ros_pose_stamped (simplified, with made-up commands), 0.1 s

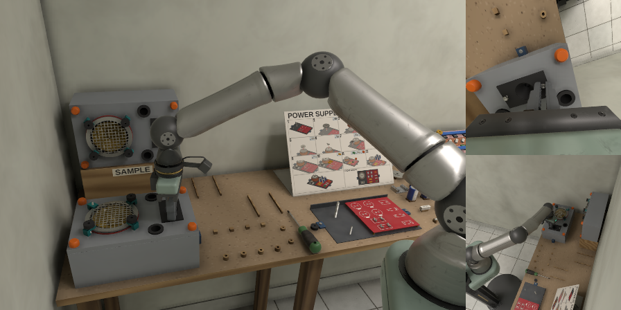R 645 -42 139, 0 0 -100, -33 94 0, 8. Base. Camera 295 597 670, 26 -85 -45, -95 -31 4
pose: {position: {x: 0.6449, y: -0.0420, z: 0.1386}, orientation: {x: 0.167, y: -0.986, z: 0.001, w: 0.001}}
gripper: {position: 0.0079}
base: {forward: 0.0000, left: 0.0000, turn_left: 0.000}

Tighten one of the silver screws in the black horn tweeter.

pose: {position: {x: 0.6451, y: -0.0419, z: 0.1383}, orientation: {x: 0.166, y: -0.986, z: 0.002, w: 0.001}}
gripper: {position: 0.0002}
base: {forward: -0.0001, left: 0.0000, turn_left: 0.000}
